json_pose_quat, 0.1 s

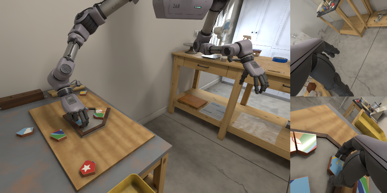R 264 -576 40, 0 0 -100, 82 58 0, 49, tips 14 14 124, 23 78 125, 5 79 126, -12 42 56, -28 40 51. L 306 321 161, -2 19 -98, -100 -2 1, 96, tips 15 12 123, 26 -105 124, 5 -106 125, -16 -106 122, -40 -102 103. Base. Camera 909 -443 485, -86 24 -46, 25 97 3
{"right": {"position": [0.264, -0.576, 0.040], "rotation": [0.002, 0.459, 0.888, 0.000], "gripper": 0.049, "thumb": [0.014, 0.014, 0.124], "index": [0.023, 0.078, 0.125], "middle": [0.005, 0.079, 0.126], "ring": [-0.012, 0.042, 0.056], "little": [-0.028, 0.040, 0.051]}, "left": {"position": [0.306, 0.321, 0.161], "rotation": [0.063, -0.711, 0.696, 0.073], "gripper": 0.096, "thumb": [0.015, 0.012, 0.123], "index": [0.026, -0.105, 0.124], "middle": [0.005, -0.106, 0.125], "ring": [-0.016, -0.106, 0.122], "little": [-0.040, -0.102, 0.103]}, "base": [0.000, 0.000, 0.000]}

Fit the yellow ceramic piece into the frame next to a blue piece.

{"right": {"position": [0.265, -0.577, 0.051], "gripper": 0.048, "thumb": [0.015, 0.015, 0.124], "ring": [-0.012, 0.042, 0.061], "little": [-0.027, 0.038, 0.057]}}
